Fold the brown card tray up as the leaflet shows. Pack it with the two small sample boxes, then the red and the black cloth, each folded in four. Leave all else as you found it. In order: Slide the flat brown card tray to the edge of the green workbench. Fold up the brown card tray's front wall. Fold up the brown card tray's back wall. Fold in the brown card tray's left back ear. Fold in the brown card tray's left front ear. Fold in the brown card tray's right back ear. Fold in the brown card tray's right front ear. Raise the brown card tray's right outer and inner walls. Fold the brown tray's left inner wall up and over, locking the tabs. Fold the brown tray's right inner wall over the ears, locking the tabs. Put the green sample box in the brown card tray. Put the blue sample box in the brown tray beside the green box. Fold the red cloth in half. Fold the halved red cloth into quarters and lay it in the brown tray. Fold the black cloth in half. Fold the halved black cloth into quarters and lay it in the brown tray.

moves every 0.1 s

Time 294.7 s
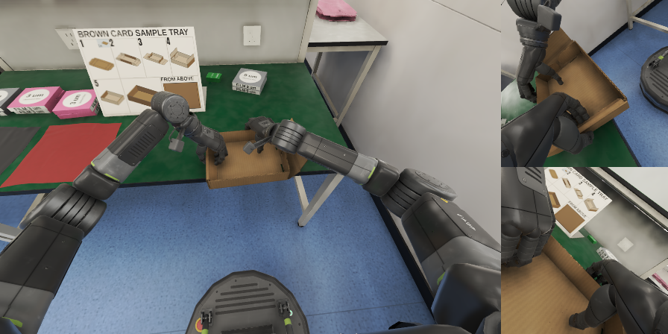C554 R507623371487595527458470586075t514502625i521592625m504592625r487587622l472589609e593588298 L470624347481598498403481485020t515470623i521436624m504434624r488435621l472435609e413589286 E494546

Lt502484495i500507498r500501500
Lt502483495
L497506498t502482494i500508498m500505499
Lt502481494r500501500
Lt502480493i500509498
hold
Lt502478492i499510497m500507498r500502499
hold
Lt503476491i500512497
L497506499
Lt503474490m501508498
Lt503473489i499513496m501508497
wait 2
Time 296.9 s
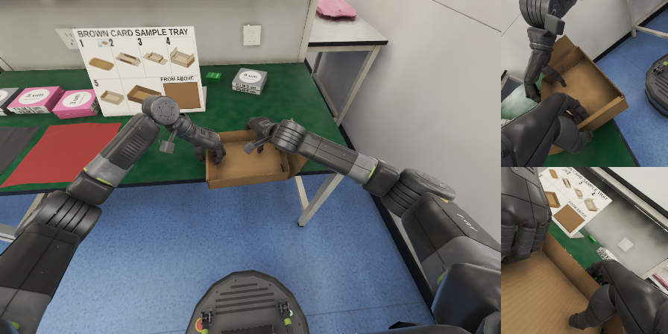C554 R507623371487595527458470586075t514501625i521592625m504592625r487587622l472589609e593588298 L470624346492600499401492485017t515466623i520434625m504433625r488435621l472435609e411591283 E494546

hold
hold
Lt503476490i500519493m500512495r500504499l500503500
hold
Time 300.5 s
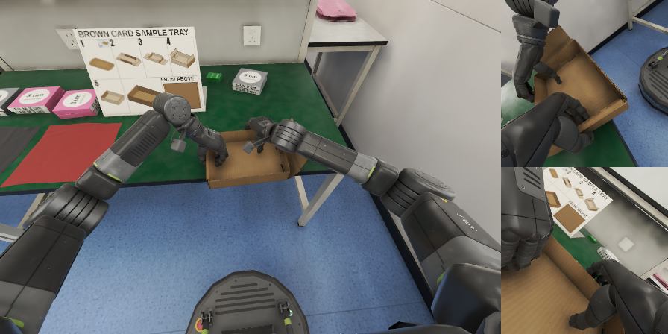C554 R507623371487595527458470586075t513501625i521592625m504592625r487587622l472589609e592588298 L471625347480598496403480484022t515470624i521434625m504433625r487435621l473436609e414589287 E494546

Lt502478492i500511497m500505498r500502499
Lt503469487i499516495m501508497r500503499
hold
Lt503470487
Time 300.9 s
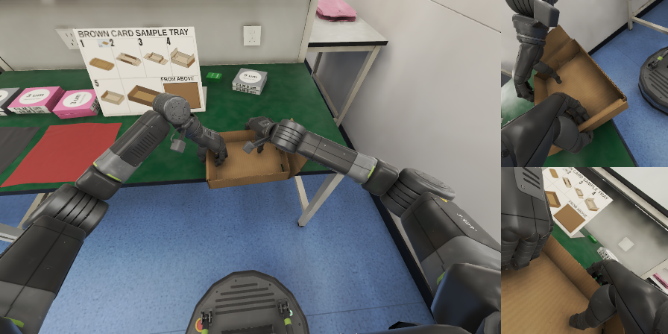C554 R507623371487596527458470586075t513501625i521592625m504592625r487587622l472589609e592588298 L470625347480598496403480484018t515468623i521436625m504435624r487436621l473436609e414589287 E494546

Lr501503499
L501500500500500499500t503471488
L501500500500500497500m500506498
L500499500501500496500
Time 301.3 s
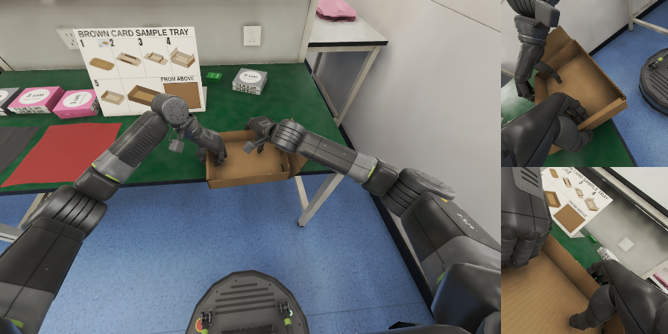C554 R507623371487596527458470586075t513501625i521592625m504592625r487587622l472589609e593588298 L470625346482598496403482484016t515466623i521436625m504435624r488436621l473436609e414589286 E494546

L500499500501500495500
L500498500501500495500
L500498501501500495500
L500498501501500495500
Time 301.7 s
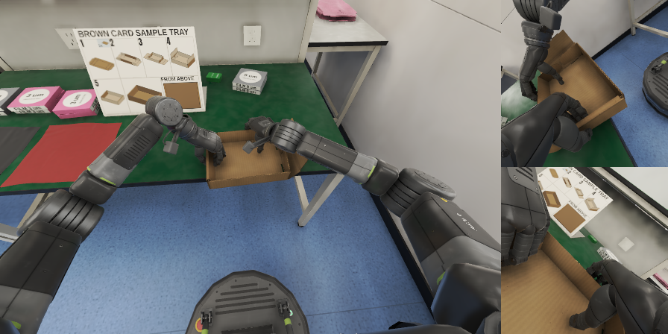C554 R507623371487596526458470586075t513501625i521592625m504592625r487587622l472589609e593588298 L470625346488599497402488484013t515464623i520436625m504435624r488436621l473436609e412591284 E494546

L500497500501500495500t503475489i500515495m500507498
L499497500501500495500
L499497500501500495500
Rt502497500 L499496500501500495500t503475489i499517494m500509497l500503500
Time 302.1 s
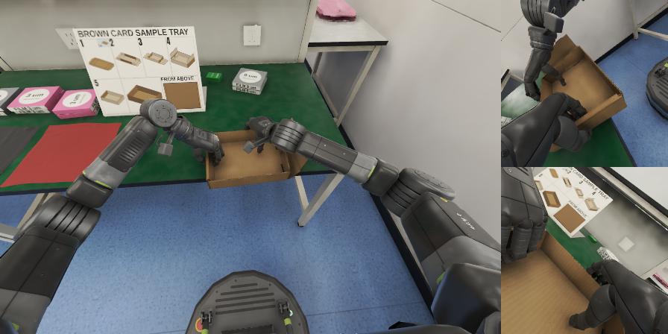C554 R507623371487596526458470586076t513501625i521592625m504592625r487587622l472589609e593588298 L469625346494600498402494484011t515462622i521437625m504436625r488436621l473436609e410592282 E494546

L499496500501500495500
L499496500501500495500
L499495500501500495500
L499495500501500496500t504476489i500517494m500508497r500503500l500502500
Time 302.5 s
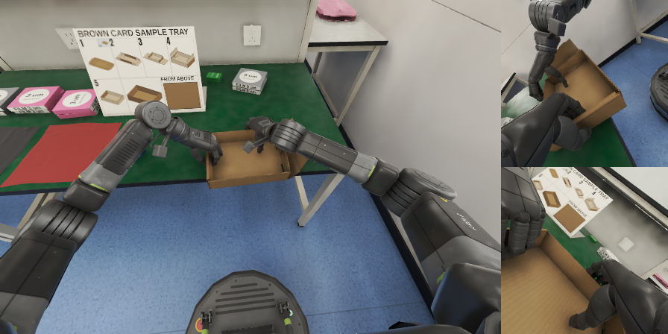C554 R507623371487596526458471586076t513501625i521591625m504592625r487587622l472589609e593588298 L469625346501600499401501484006t515460622i520439624m504438624r488438620l473439609e409593280 E494546

R502516498 L498495500501500496500
L499496500501500496500l500503499
Lt503476489m501507497r500502500
Li498516494
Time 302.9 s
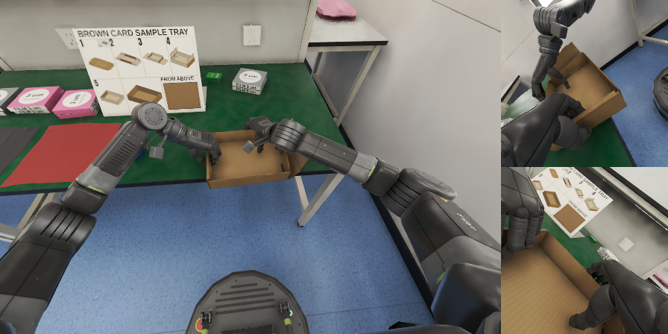C554 R507623371487596526458471586076t513501625i521591625m504592625r487587622l472589609e593588298 L468625346505600500401505484004t515459622i521441625m504440624r488439621l472440609e408594279 E494546

Lm501508497r500502499
Li499516494r500503499
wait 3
L500497500500500501500
L500498500500500502500
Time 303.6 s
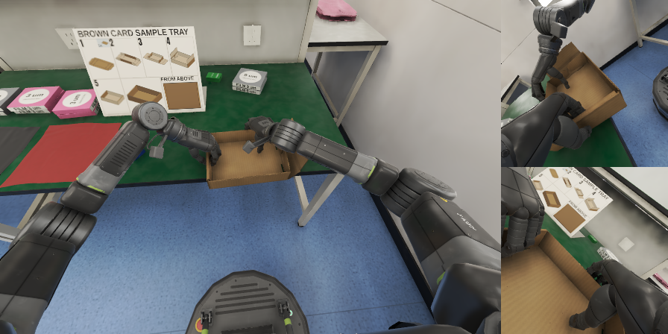C554 R507623371487596526458471586076t513501625i521591625m504592625r487587622l472589609e592588298 L468625346504600500401504484004t515459623i522441625m505440624r488440621l472440609e408594279 E494546

L500498500500500504500
L500499500499499505500
L501499500499499505500t503475488i498517494m500508497r500503499l501501500
L500500500499500504500
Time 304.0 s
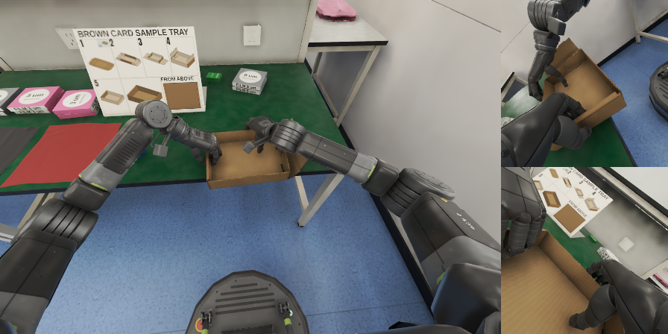C554 R507623371487596526458470586075t513501625i521592625m504592625r487587622l472589609e592588298 L468625346498600499401498484004t515460623i521441625m504440625r488440621l473440609e409593281 E494546

L500500500500500504500
L500501500499500505500
L500502500499500505500
L500503500499500505500
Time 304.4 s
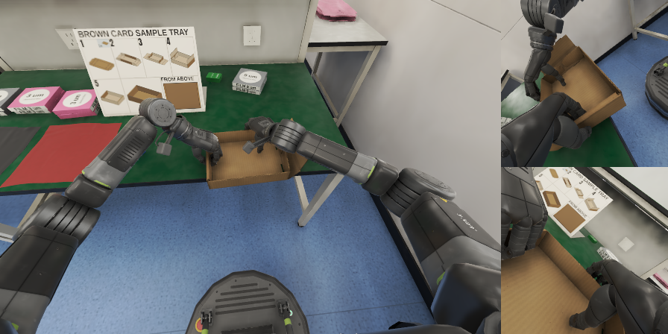C554 R507623371487596527458470586075t513501625i521592625m504592625r487587622l472589609e592588298 L468625346493600498402492484004t515460623i520441625m504441625r488440621l473441609e410592282 E494546

L500503500499499505500
L500504500499499506500
L500505500499500506500
L500505500499500506500
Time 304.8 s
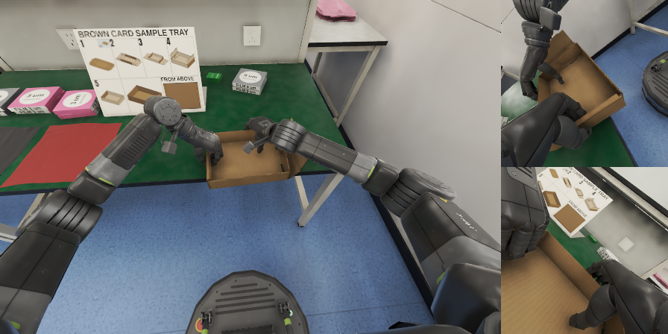C554 R507623371487596527458470586075t513502625i521592625m504592625r487587622l472589609e592588298 L469625346486599498402486484004t515460623i520442625m504441624r488441621l473441609e411591284 E494546

L499506500
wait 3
Lt502473487i500516493
hold
hold
L498506500499500502500
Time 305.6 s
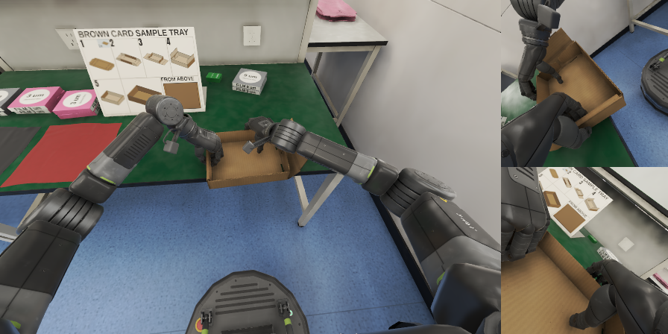C554 R507623371487596527458470586075t513502625i521592625m504592625r487587622l472589609e592588298 L469625346484599497403484484004t515460623i521442625m504441624r488441621l473441609e412590285 E494546

L498506500499500503500
L498507500499500504500
L498508500499500504500
L498508500498500504500
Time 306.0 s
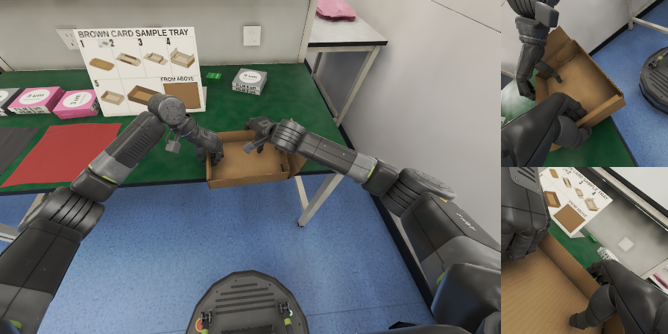C554 R507623371487595527458470586075t513502625i521592625m504592625r487587622l472589609e592588298 L469625346481598497403481484004t515461623i521442625m504441624r488441620l473441609e412590286 E494546

L498509500498500504500
L497509500498500504500
L497510500499500504500
L497511500499500504500
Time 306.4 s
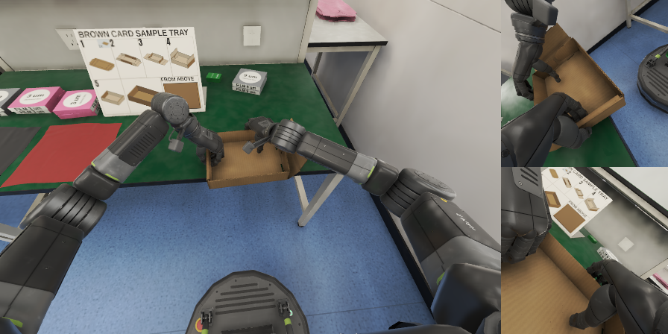C554 R507623371487595527458470586075t513502625i521592625m504592625r487587622l472589609e592588298 L469625347478597496404478485004t515461623i521442625m504442624r488441620l473441609e413589287 E494546

L496511499499500505500i499515494m500506498
R501517499 L496512499498500505500
hold
L496512500498499504500t504472486
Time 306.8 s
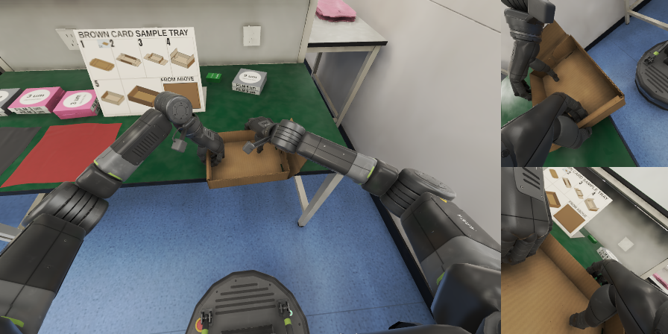C554 R507623371487595527458470586075t513502625i521593625m504592625r487587622l472589609e592588299 L469625347474597496405474485004t515461623i521442625m504442624r488442620l473441609e414588288 E494546

R501517500
hold
L495512499
hold
hold
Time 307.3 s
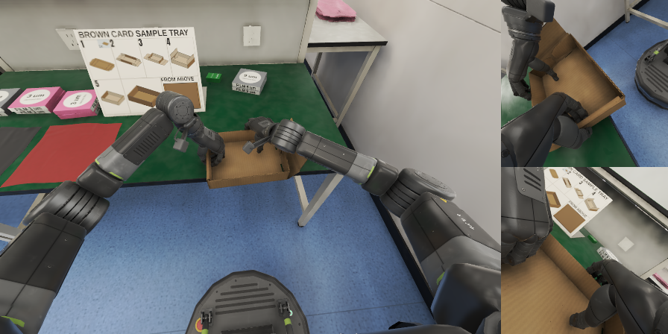C554 R507623371487595527458470586075t513502625i521593625m504592625r487587622l472589609e592588299 L469625347473596496405472484004t515461623i521442624m504442624r488442620l473441609e414588288 E494546

L495513499
L495514499
hold
L495515499
hold
L495516499
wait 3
L495514499
L495511499t503474488i499512495m500505498
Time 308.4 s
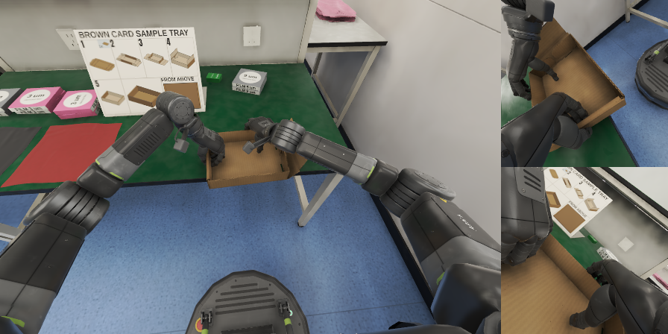C554 R507623371487595527458470586075t513503625i521593625m504592625r487587622l472589609e592589299 L469626347473596496405472484004t515462623i521443624m504442624r488442620l473441609e414588288 E494546

L496509500t502480492i499509497m500503499r500500501l499500500
L497507500t501487495i499506498m500502499
L498506500t500496499i500502500m500501500r500500499l500499500
L498505500t500501500i501500500m500499500r500500499
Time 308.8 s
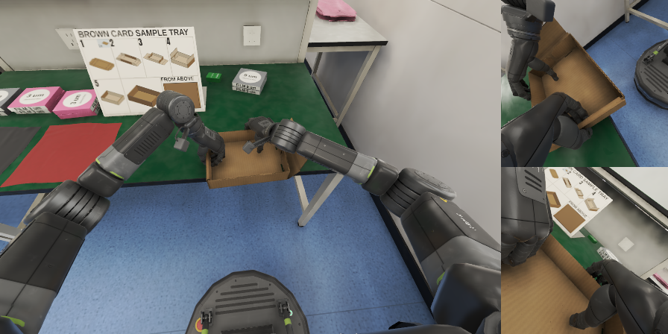C554 R507623371487595527458470586075t513502625i521592625m504592625r487587622l472589609e592588298 L469625347472596496405472484006t515463624i521442625m504441624r488441620l473440609e415588288 E494546

L498504500t500501500i500499500r500499499l501498500
Lt500499500i500500499l500499500
L498502499t500500499m500499500r500499500l500499500
L498501499t500504500i500497500m500496500r500496500l500496500
Lt500513500i500489501m500489501r500490501l500491500
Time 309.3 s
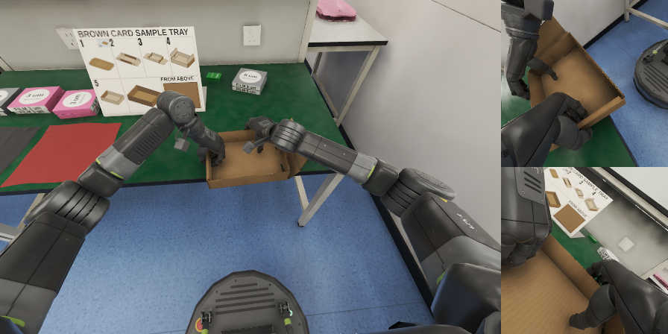C554 R507623371487596527458470586075t513502625i521592625m504592625r487587622l472589609e592588298 L469626346471596495406471484011t515464623i522439624m504438624r488439620l473438609e415588288 E494546

Lt500511501i499487501m500487501r500490501l500491500
Li499489500m500493501r500494501l499493500
Li499490501m500498501
Lt500501500i500492501
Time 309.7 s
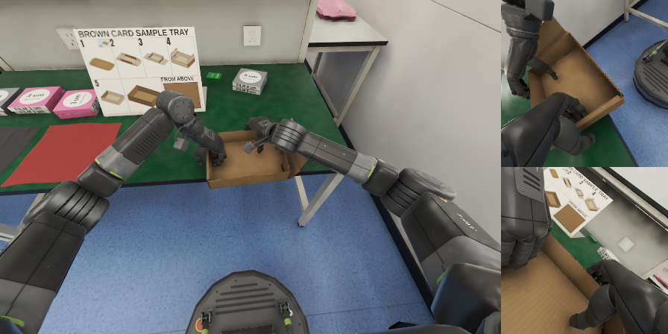C554 R507623371487595527458470586075t513501625i521592625m504592625r487587622l472589609e592588298 L468625346471596495406471484031t515475624i520430624m504429625r488430621l472428609e415588288 E494546

R502516499i501500500r500501500 Li500493501
R501513500i500502500m500502500r500504500l500503500 L501501500i500493501
R501509501t502496499i500504500m500504500r500509500l500504499 L501498500
R501504502i500504500m500504500r500509500l500507497 L501495500
R501496502t502495500l500506498 L501491500i501495501m500502500
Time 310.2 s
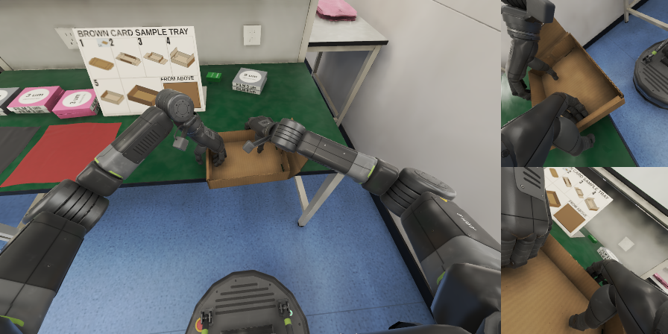C554 R507623371487596526458471586080t514500624i521595625m504595625r487595622l472593608e592588298 L468624346471596495406471484034t515476624i521424625m504429625r488430621l472428609e415587288 E494546

R501488501l500504499 L500486500i501502501
R500478499t501497500l501500500 L500482499i500507500e498490504
R500472498502500501500t500500499l501500500 L500481498e498489504
R500471496t500501500l500501499 L500481498i500505499
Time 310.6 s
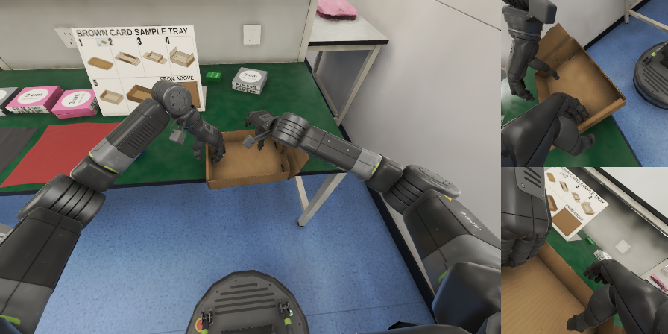C554 R507616371486595528458469585085t515496624i521596625m504596625r487597622l473595607e593586298 L468618345471596495406471484031t515476624i521428626m504430625r488430621l472428609e414584288 E494546

R501472495 L500482499
R502473494 L500483500i500501500
R504475493l500499501 L500485499
R505481494 L500488499
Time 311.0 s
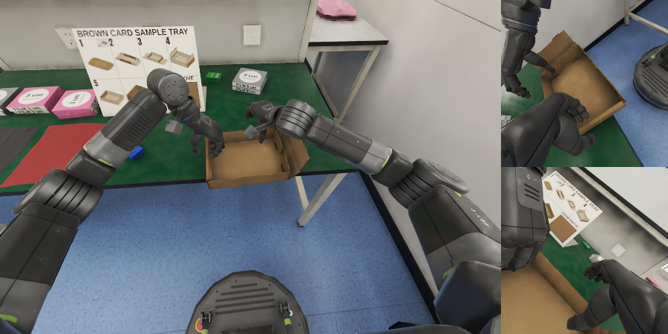C554 R508606369486595529458468585084t515497625i521596625m504596625r487597622l473597606e595582299 L468612346471596495406471484030t515476624i521430625m504430625r488430621l472428609e414581290 E494546

R503490496l500499501
Rl500501500 L500498499
hold
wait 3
L499500498
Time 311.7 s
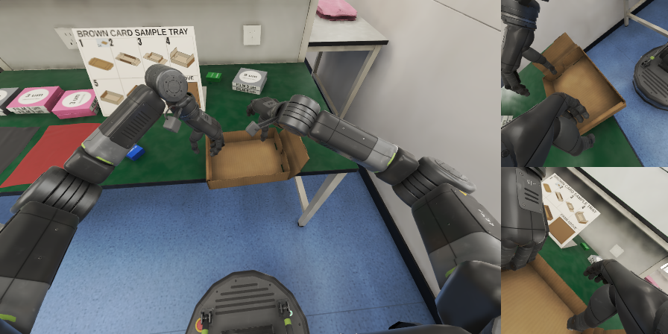C554 R509603368486595529458468585084t515497625i521596625m504596625r487597622l473596607e596581299 L468610345471596495406471484030t515476624i521430625m504430625r488430621l472428609e414580290 E494546

hold
hold
hold
R503496498500497500500i500499500 L502499500500501499500
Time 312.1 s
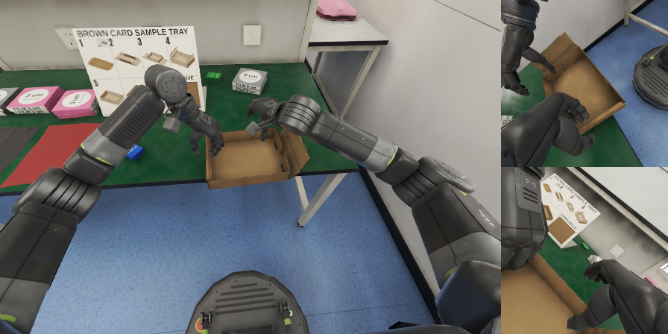C554 R509603368486595528458468585084t515497625i521596625m504596625r487597622l473596607e596581299 L468610345471596495406471484030t515476624i521431625m504430625r488430621l472428609e414581290 E494546

R507492497501494500500t500502500i500498500m500498500r500498500l499500500e512491497 L504497500500501498500
R512487496501490501500t500504501i500497501m500499500e519486494 L507495500
R515485495501487502500t500501500i500498500m500498500l500499500e523485492 L509494501501500497500
R517485495501486502500t500502500i500498500m500499500r500498500l500501500e524485490 L510495501501500496500
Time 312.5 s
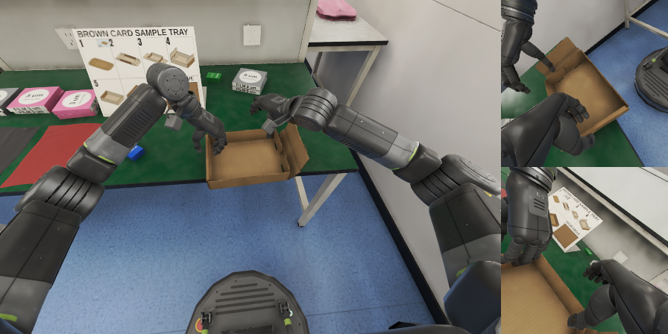C554 R513599367481594527447467578079t515499625i521593626m504595625r487595622l473593608e602576297 L471609346475597495405474485030t515476624i521431625m504430625r488430621l472428609e415580291 E494546

R517486495502486501500t500508500i500495500m500498500r500497500l500501500 L509496501501500496500
R517487495502485501500t500502500i500499500m500498500 L509496501501500497500
R517489495502485502500t500503500i500497500m500498500r500497500l500499501 L509498501501500497500
R519490496501485502500t499499499i500500499m500498500 L509499501501500496500
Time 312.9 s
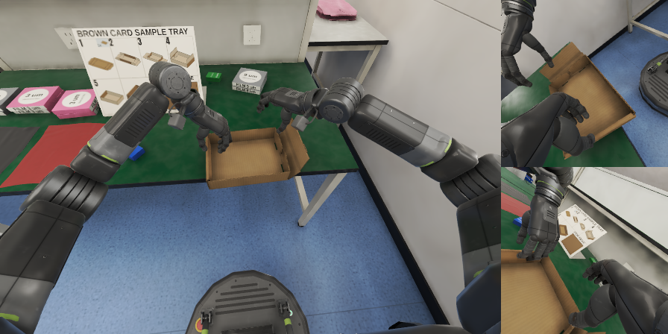C554 R520594365474593525433464565072t515504625i521590626m504592625r487592622l473593608e611571293 L475608347479598497403479485030t515476624i521431625m504430625r488430621l472428609e416581291 E494546

R519493495501486502500t500502500i500498500m500499500r500498500l500498501 L509499501501501496500
R519495496501486502500t500511500i500494500m500496500 L509500501500501496500
R519497496502486502500t500502500i500498500m500496500r500498500l500498501 L509501501500500496500
R520499496501485503500t500503500i500497500m500498500r500498500 L510503501501500495500
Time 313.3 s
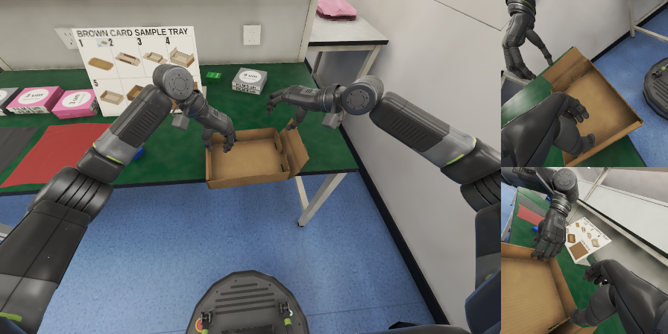C554 R527593364467592521423461550063t515509625i521586625m504589625r487590622l473591609e616568288 L479608348484599497402484485030t515476624i521431625m504430625r488430621l472428609e418582292 E494546

R522501496501485503500t500497500i500501500m500498500r500497500l500498501 L510504501501500495500
R523501496501485504500m500498500 L509505500501500495500
R524501496501486504500t500500499i500499500m500497500r500497500l500498500 L509506500501499495500
R525501496501485504500t500502500i500498500m500499500l500498500 L508506500501500495500
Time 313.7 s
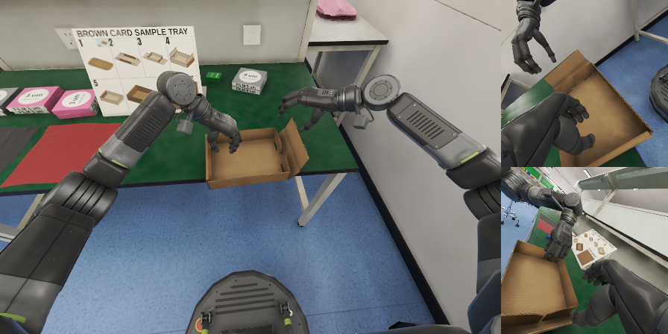C554 R536593362458590515417456534062t515508624i521586625m504586625r487586622l473588609e618571285 L483611348491600498402491485030t515476624i521431625m504430625r488430621l472428609e419585291 E494546

R525502497501485503500t500508500i500494500m500498500r500497500l500497500 L507506501501500496500
R523503498501485503500t500501500i500499500m500499500 L505507500501500496500
R522503498501486503500t500507500i500497500m500497500r500497500l500497500e494503505 L504507500501500496500
R521503497501486503500t500499500i500499500e493501507 L502507499501500496500
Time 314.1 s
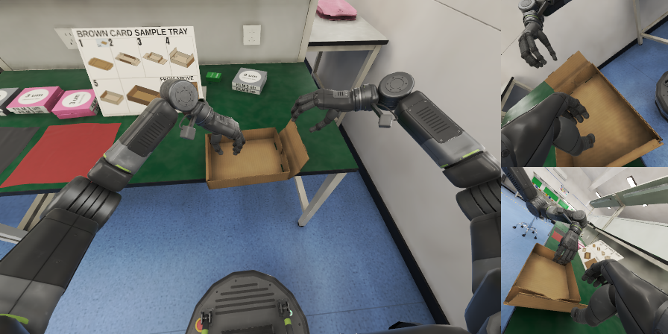C554 R546595361452587508414451517054t515514625i521582625m504584625r487583622l473584609e617574285 L486614349496600499401496485030t515476624i521431625m504430625r488430621l472428609e420588289 E494546

R519503497501486503500t500502500i500498500m500499500r500497500l500498500 L501507499
R516505497501486503500t500508499i500494500m500497500 L501508499500500498500
R513507497501487503500t500500499i500499500m500499500l500499500 L501508500
R511512497501489503500t500504500i500497500m500497500l500499500 L501509500500500498500
